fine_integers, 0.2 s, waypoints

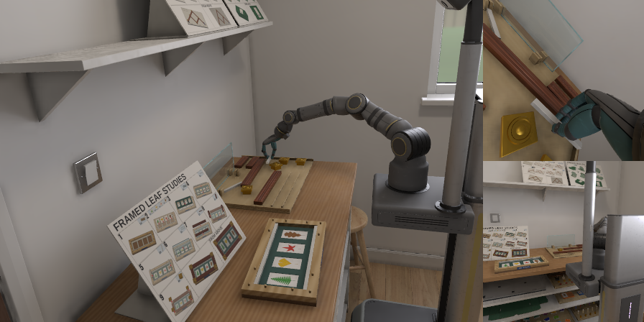R 640 -246 52, 0 0 -100, 100 -1 0, 6, tips 13 30 105, 18 49 106, 4 50 105. Base. Camera 177 1415 702, 32 -88 -36, -95 -31 -7
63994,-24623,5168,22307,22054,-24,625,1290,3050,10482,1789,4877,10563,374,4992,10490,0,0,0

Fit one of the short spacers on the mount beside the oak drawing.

63058,-21892,5815,21525,22821,-22,0,1385,3824,10251,1763,4290,10366,377,4847,10439,-2,3,0
